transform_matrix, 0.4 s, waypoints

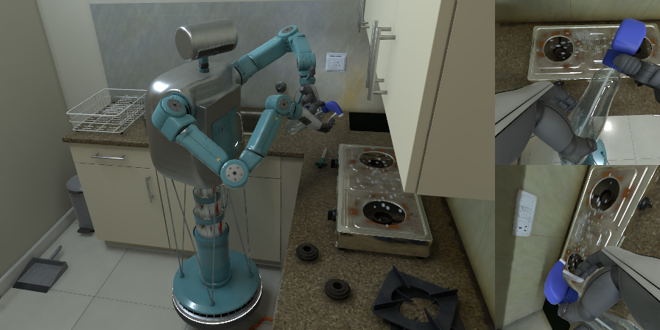R 493 111 1205, 27 96 0, 57 -16 -81, 57, tips 16 12 124, 21 83 125, 4 85 125. L 395 148 1149, -22 -68 -70, -61 -46 65, 53, tips 15 -12 124, 21 -79 125, 5 -80 126. Base. Camera 851 -1206 1762, -41 77 -50, 89 45 -4
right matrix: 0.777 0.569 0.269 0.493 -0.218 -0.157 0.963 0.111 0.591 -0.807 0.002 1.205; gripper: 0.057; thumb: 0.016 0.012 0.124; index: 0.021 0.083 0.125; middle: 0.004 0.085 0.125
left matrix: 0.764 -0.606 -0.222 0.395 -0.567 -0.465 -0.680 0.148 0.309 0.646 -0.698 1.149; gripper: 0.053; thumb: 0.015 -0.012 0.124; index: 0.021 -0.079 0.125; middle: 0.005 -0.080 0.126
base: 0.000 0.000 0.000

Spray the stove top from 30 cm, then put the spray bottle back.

right matrix: 0.776 0.599 0.199 0.474 -0.122 -0.167 0.978 0.090 0.619 -0.783 -0.057 1.202; gripper: 0.094; thumb: 0.015 -0.007 0.125; index: 0.021 0.100 0.125; middle: 0.004 0.102 0.125
left matrix: 0.801 -0.580 -0.149 0.387 -0.510 -0.531 -0.676 0.218 0.313 0.618 -0.721 1.145; gripper: 0.038; thumb: 0.016 -0.038 0.119; index: 0.020 -0.061 0.122; middle: 0.004 -0.070 0.124
